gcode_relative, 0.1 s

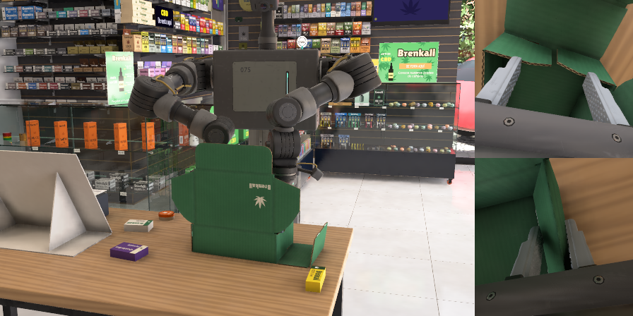R 548 -99 46, 50 -7 -86, -18 -98 -3, 27. L 574 115 83, 0 0 -100, 99 -12 0, 74. Base. Camera 1850 251 494, -96 -19 -18, -19 98 -1

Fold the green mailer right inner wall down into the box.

T1 G91 G1 X-0.2 Y-0.9 Z-0.5 A0.0 B0.0 C0.0 S22.3
T2 G91 G1 X0.0 Y0.0 Z0.0 A0.0 B0.0 C0.0 S72.8
M100 (base) 0.1 0.0 0.0
